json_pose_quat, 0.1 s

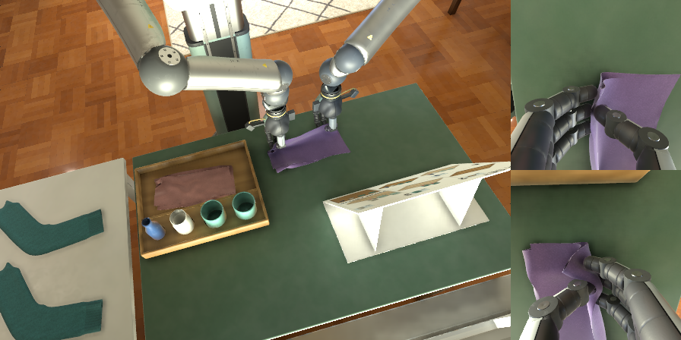R 342 93 31, 4 -1 -100, -100 -6 -4, 0, tips 0 -7 145, 23 -4 145, 0 9 149, -23 1 145. L 330 266 32, 5 0 -100, 100 4 4, 0, tips 0 7 142, 23 -8 145, 0 -11 146, -23 -8 145. Base. Camera 939 -53 933, -50 5 -87, 25 96 -9
{"right": {"position": [0.342, 0.093, 0.031], "rotation": [0.010, -0.727, 0.687, -0.020], "gripper": 0.000, "thumb": [0.000, -0.007, 0.145], "index": [0.023, -0.004, 0.145], "middle": [0.000, 0.009, 0.149], "ring": [-0.023, 0.001, 0.145]}, "left": {"position": [0.330, 0.266, 0.032], "rotation": [0.018, 0.692, 0.721, 0.014], "gripper": 0.000, "thumb": [0.000, 0.007, 0.142], "index": [0.023, -0.008, 0.145], "middle": [0.000, -0.011, 0.146], "ring": [-0.023, -0.008, 0.145]}, "base": [0.000, 0.000, 0.000]}

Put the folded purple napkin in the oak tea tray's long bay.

{"right": {"position": [0.354, 0.093, 0.053], "rotation": [0.001, -0.727, 0.687, -0.010], "thumb": [0.000, 0.003, 0.141], "middle": [0.000, -0.001, 0.145], "ring": [-0.023, 0.000, 0.145]}, "left": {"position": [0.343, 0.267, 0.054], "rotation": [0.007, 0.692, 0.722, 0.004], "thumb": [0.000, 0.004, 0.141], "middle": [0.000, -0.009, 0.145], "ring": [-0.023, -0.009, 0.145]}}
